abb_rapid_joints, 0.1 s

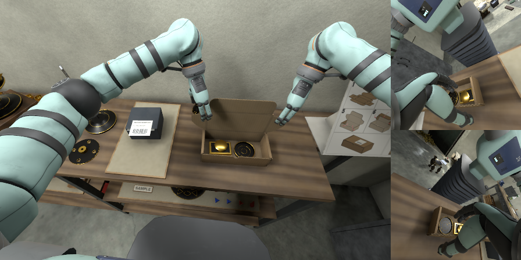R joints 69 55 -53 81 155 -127 -65, 479 -233 183, 18 0 -98, -85 51 -15, 61, tips 13 2 105, 18 76 105, 3 76 106. L joints 75 30 -52 76 141 -120 -48, 473 37 183, 18 1 -98, 82 55 16, 61, tips 13 -2 105, 18 -76 106, 3 -77 106. Torso joints 307. Base. Head 6 50. Camera 104 7 577, 59 7 -81, 10 -99 -1
T_ROB_R: MoveAbsJ [68.9,55.2,-53.3,80.5,154.6,-127.2,-64.8], vmax, fine, tool0;
T_ROB_R: g_MoveTo 61.4;
T_ROB_R: Set_thumb [13.0,2.2,104.6];
T_ROB_R: Set_index [17.7,76.0,105.3];
T_ROB_R: Set_middle [3.2,76.3,105.5];
T_ROB_L: MoveAbsJ [75.0,29.5,-52.1,75.5,141.2,-119.6,-48.2], vmax, fine, tool0;
T_ROB_L: g_MoveTo 61.4;
T_ROB_L: Set_thumb [12.7,-2.4,104.7];
T_ROB_L: Set_index [17.7,-76.2,105.6];
T_ROB_L: Set_middle [3.1,-76.5,105.9];
Set_torso [306.7];
Set_base [0.0,0.0,0.0];
Set_head [6.0,50.0];

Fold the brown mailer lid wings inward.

T_ROB_R: MoveAbsJ [68.9,55.0,-53.3,80.0,154.5,-127.3,-65.1], vmax, fine, tool0;
T_ROB_R: g_MoveTo 60.1;
T_ROB_R: Set_thumb [13.0,2.5,104.6];
T_ROB_R: Set_index [17.7,74.4,105.3];
T_ROB_R: Set_middle [3.2,75.1,105.3];
T_ROB_L: MoveAbsJ [75.0,29.3,-52.1,75.0,140.8,-119.6,-48.5], vmax, fine, tool0;
T_ROB_L: g_MoveTo 60.4;
T_ROB_L: Set_thumb [12.8,-2.7,104.7];
T_ROB_L: Set_index [17.7,-75.6,105.5];
T_ROB_L: Set_middle [3.1,-75.6,105.9];
Set_base [-0.1,0.0,0.0];
